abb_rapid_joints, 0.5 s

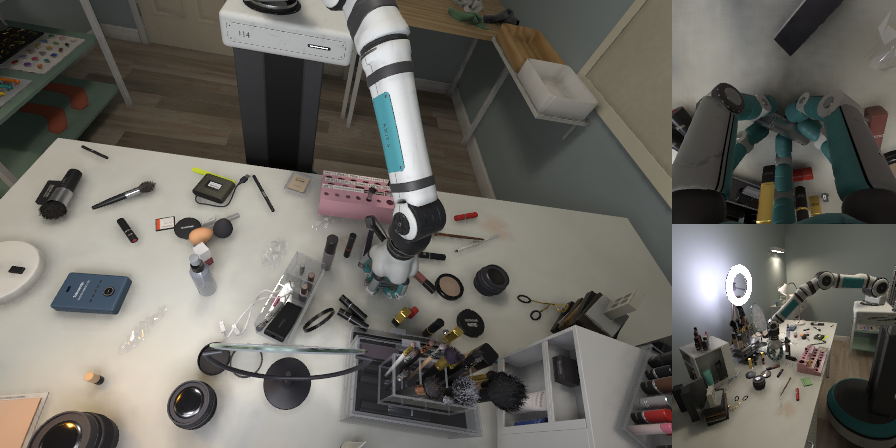R joints -31 73 59 1 48 -38, 643 347 16, 0 1 -100, 37 93 1, 29, tips 0 -23 145, 15 -5 142, 15 15 144, -14 18 145, -23 -6 145. Torso joints 720. Base. Camera 973 160 661, -60 9 -80, -4 99 14
MoveAbsJ [-30.6,73.2,59.0,0.5,47.6,-38.3], vmax, fine, tool0;
g_MoveTo 28.6;
Set_thumb [0.0,-23.1,145.0];
Set_index [15.1,-4.6,141.7];
Set_middle [15.4,14.5,144.2];
Set_ring [-13.5,18.1,144.9];
Set_little [-23.4,-6.2,145.0];
Set_torso [719.9];
Set_base [0.0,0.0,0.0];

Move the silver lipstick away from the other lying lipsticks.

MoveAbsJ [-30.5,73.5,58.7,0.5,47.4,-38.2], vmax, fine, tool0;
g_MoveTo 33.8;
Set_thumb [0.0,-28.1,145.0];
Set_index [26.1,-8.6,144.7];
Set_middle [16.5,21.4,145.1];
Set_ring [-15.5,22.1,144.8];
Set_little [-26.4,-8.2,145.0];
